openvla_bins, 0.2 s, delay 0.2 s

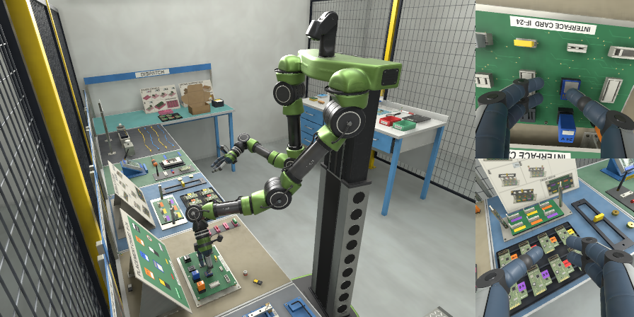R -134 58 1731, -79 57 22, -6 -43 90, 30, tips 0 -24 145, 12 23 146, -12 23 146. L -132 454 1272, 4 90 43, 44 37 -82, 29, tips 0 24 144, 12 -22 147, -12 -22 147. Base. Camera 1866, -5 -90 -43

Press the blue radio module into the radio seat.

127 128 128 128 128 128 61 128 128 128 128 128 128 128 128 128 127 128 128 128 128 128 58 128 128 128 128 128 128 128 128 128 128 128 128
